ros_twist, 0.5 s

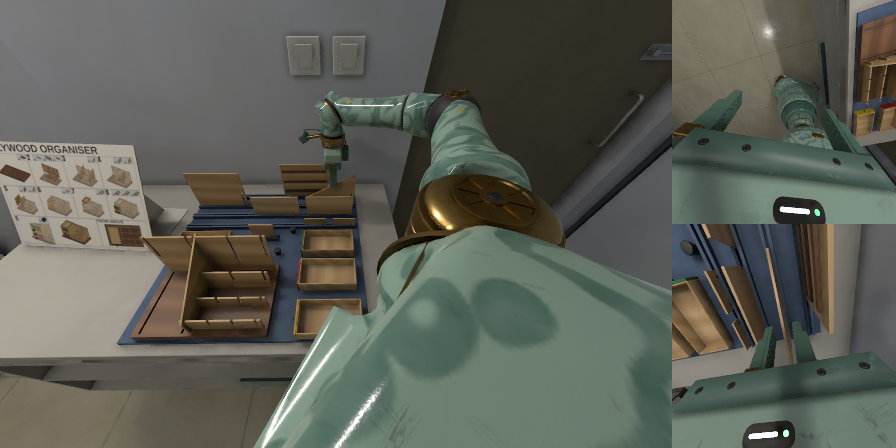R 404 -599 123, 0 0 -100, 49 -87 0, 24. L 402 219 361, 0 0 -100, 0 -100 0, 110. Base. Head -62 46. Camera 109 -71 543, 33 -61 -72, -88 -48 0

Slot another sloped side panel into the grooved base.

right_twist: {linear: {x: 0.000, y: 0.002, z: -0.038}, angular: {x: 0.00, y: 0.00, z: 0.00}}
right_gripper: {position: 0.024}
left_twist: {linear: {x: 0.000, y: 0.000, z: 0.000}, angular: {x: 0.00, y: 0.00, z: 0.00}}
left_gripper: {position: 0.110}
cmd_vel: {linear: {x: 0.000, y: 0.000}, angular: {z: 0.000}}
head: {pan: 0.00, tilt: 0.00}
